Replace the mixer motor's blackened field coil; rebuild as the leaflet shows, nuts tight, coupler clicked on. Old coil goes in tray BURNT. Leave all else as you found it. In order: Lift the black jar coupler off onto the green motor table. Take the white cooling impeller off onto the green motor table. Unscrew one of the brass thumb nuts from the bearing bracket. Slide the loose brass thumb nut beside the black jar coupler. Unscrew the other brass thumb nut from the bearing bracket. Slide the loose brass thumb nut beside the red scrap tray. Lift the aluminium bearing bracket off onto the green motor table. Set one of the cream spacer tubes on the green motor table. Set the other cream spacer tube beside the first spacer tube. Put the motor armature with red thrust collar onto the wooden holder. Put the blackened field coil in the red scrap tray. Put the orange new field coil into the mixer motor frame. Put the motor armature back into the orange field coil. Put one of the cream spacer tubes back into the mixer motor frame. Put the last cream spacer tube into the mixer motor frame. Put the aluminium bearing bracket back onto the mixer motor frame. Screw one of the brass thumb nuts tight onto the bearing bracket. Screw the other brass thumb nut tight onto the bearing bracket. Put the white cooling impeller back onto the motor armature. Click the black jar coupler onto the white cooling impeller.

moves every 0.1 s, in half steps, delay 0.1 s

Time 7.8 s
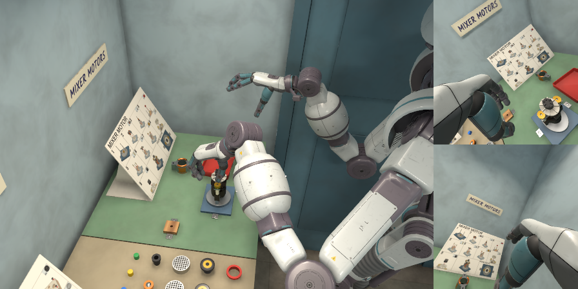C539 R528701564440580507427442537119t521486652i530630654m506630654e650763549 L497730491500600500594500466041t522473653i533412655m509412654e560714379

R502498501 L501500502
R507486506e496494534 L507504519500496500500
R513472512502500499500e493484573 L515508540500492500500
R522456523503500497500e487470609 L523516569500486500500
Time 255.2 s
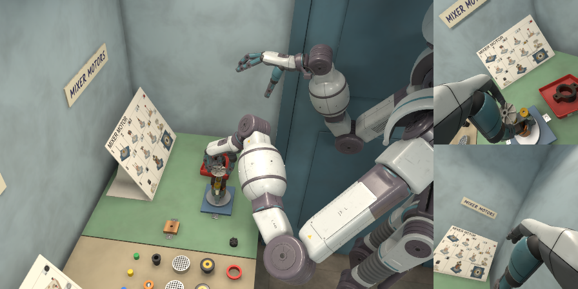C539 R537684572443582510425444536119t521486652i530630654m506630654e644752576 L506747517499600500599500485032t521478653i521407655m509444579e552722402

L500486500t500501500i500499500
L500476500t500501500i500499500
L500478500t500503500i500497500
Li500498500m500501505
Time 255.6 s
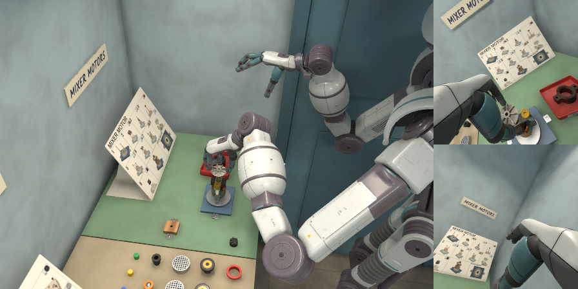C539 R537684572443581510426443536119t521486652i530630654m506630654e644752576 L506744517499600500599501485034t521479653i521405655m509444579e551721403

Lt500502500m500500507
Lm500500507
Lt500497500i500502500m500500510
L500498500501500498500t500493500i500505500
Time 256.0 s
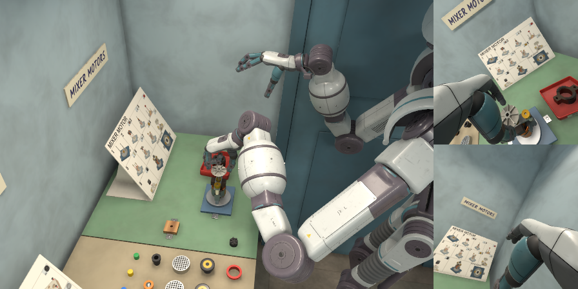C539 R537684572443582510425444536119t521486652i530630654m506630654e644752576 L506744517499600500599500485036t521481653i521404655m509445588e551721403

L500496500501502496500t500490500i501508500
L500496500501502496500t500489500i501510500
Lt500498500i500502500
Lt501495499i501506499m500500498
